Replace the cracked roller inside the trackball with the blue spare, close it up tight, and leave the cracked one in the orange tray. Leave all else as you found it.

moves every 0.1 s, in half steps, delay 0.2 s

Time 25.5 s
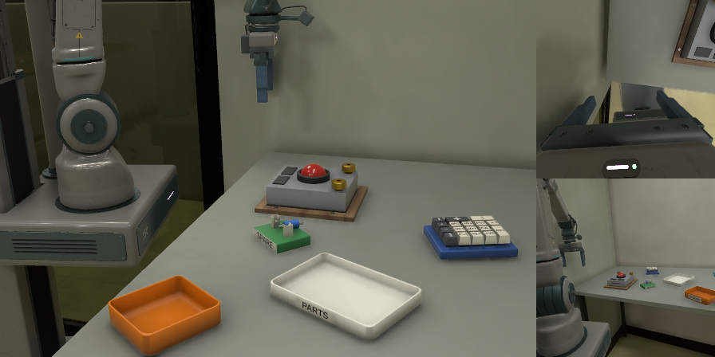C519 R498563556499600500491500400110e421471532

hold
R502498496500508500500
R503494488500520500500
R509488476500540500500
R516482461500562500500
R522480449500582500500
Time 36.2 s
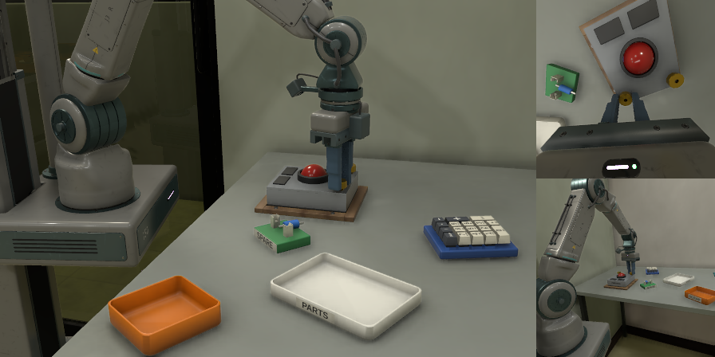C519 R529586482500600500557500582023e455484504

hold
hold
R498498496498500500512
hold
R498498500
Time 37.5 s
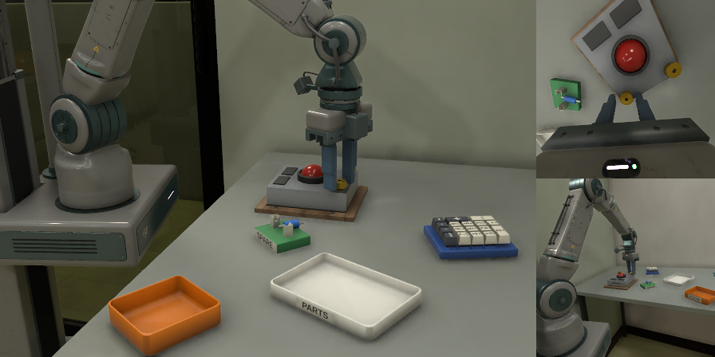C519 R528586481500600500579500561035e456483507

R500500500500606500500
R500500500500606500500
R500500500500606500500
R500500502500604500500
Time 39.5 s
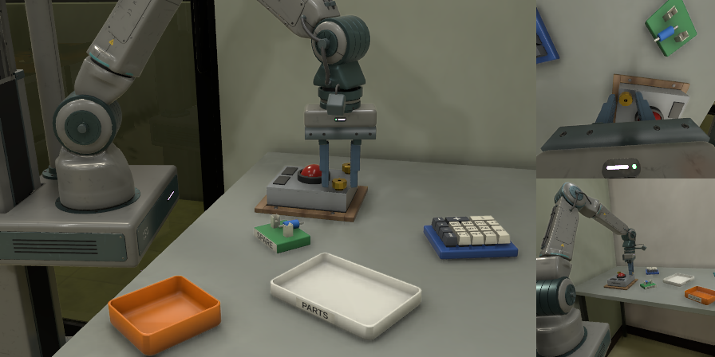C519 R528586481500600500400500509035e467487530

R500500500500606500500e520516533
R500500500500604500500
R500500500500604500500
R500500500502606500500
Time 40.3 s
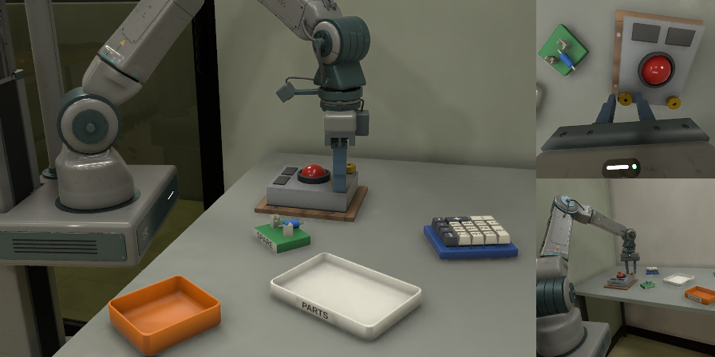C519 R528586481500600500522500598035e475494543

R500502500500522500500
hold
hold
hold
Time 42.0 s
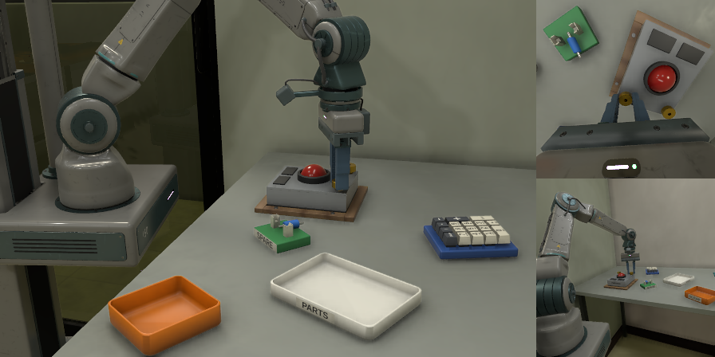C519 R528586481500600500477499597023e473491539

R500500498498394498500
R500500498498396498500
R500498500498396498500
R502498500498396498500
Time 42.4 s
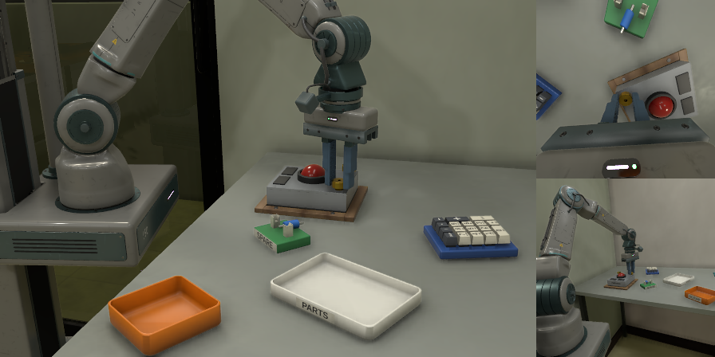C519 R528586481499600501419499559023e469488532

R502498500498394498500
R502498500500394498500
R500498500500396498500
R500498500500396498500
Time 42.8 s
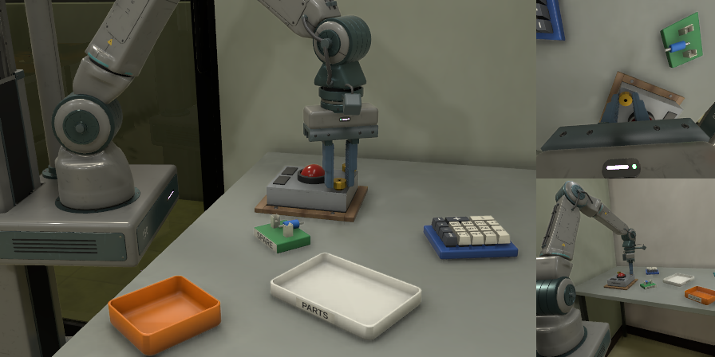C519 R528586482499600500404499474023e465486527

R500498500500394498500
R500498500500394498500e489496485
R502498500500394498500
R502498500500396498500
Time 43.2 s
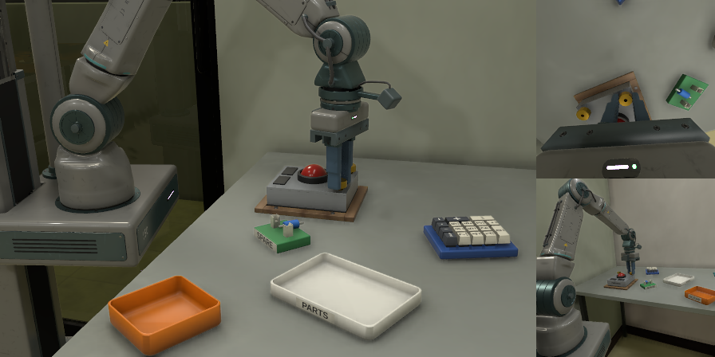C519 R528586482499600500451499413023e463484521

R502498500500396498500
R502498500500394498500
R502498500500394500500
R500498500500394500500
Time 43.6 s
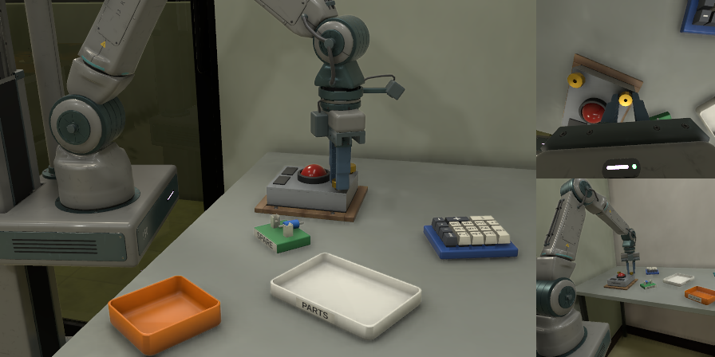C519 R528586482499600500519500402023e461484518

R500498500500394500500
R502498500500394500500
R502498500500396500500
R502498500500396500500
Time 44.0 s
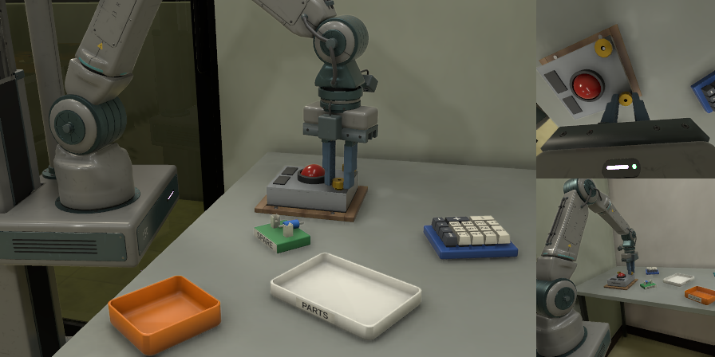C519 R529586482500600500589500454023e459483513

R500498500498394500500
R500498500498394500500
R500498500498394500500
R502498500498404500500
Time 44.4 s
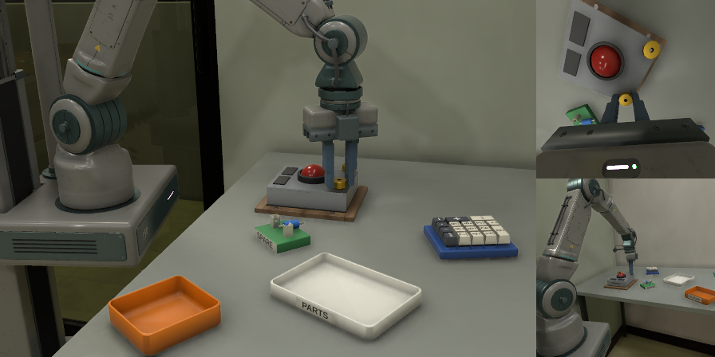C519 R529586482500600500595500531023e457483509

R502498500498422500500
R502498500498448500500
R502498500498478500500
hold
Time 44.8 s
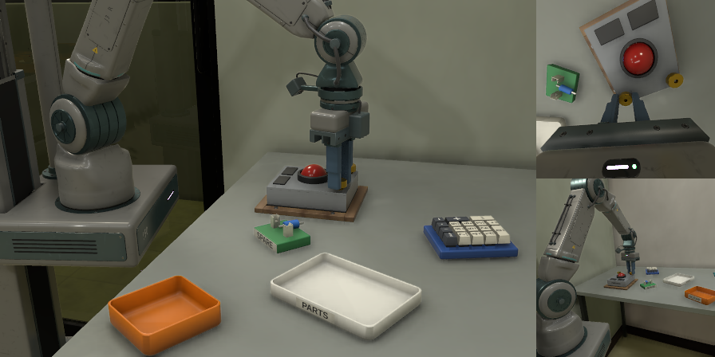C519 R529586482500600500557500582023e455484504

R502498500498500500500
hold
R502498500498500500512
hold
hold
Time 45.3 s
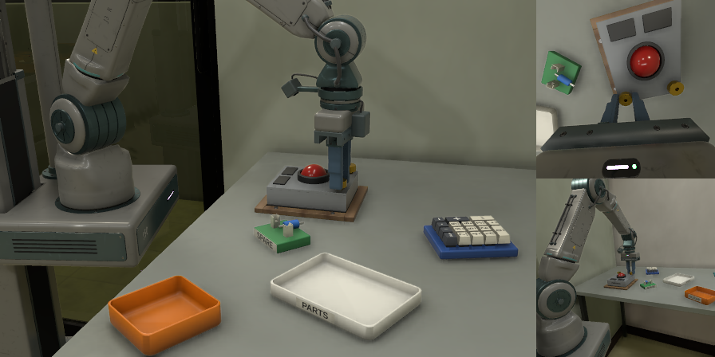C519 R529586482500600501543500590023e455484504

hold
R498500498500516500500
R498500498500540500500
R498500500500566500500
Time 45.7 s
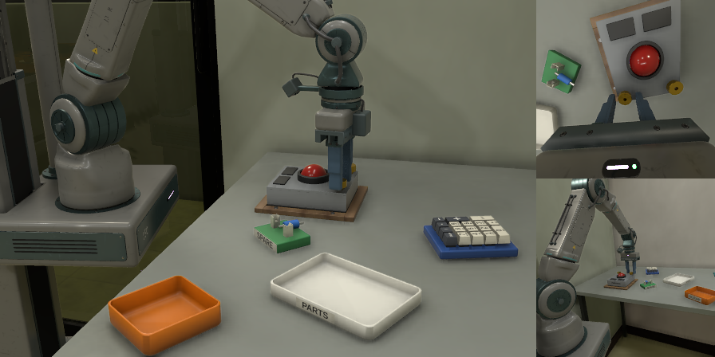C519 R529585482500600500543500590035e455484504

R500500502500588500500
R500500500502602500500
R500500500502606498500e509498526
R500500500500606500500
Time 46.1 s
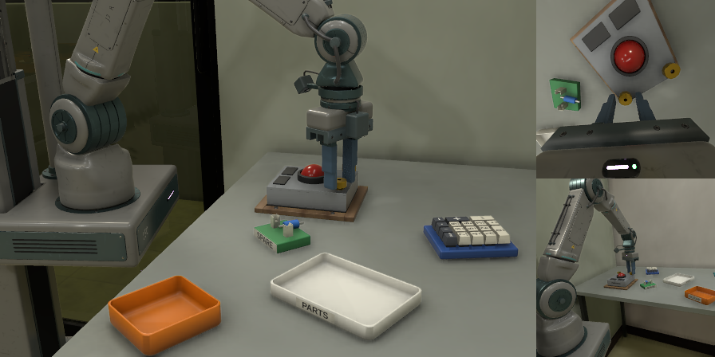C519 R529585482500600500579500562035e456483507

R500500500500604500500
R500502498500604500500
R500500500500606500500
R500500502500606500500
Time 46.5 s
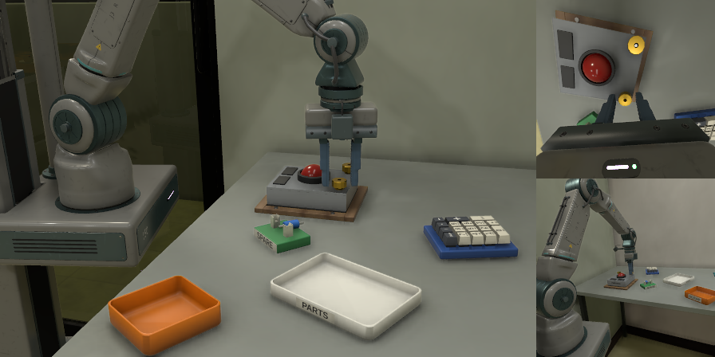C519 R529586481500600500599500487035e458483511

R500500500502604500500
R500500500502604500500
R500500500500606500500
R500500500500606500500
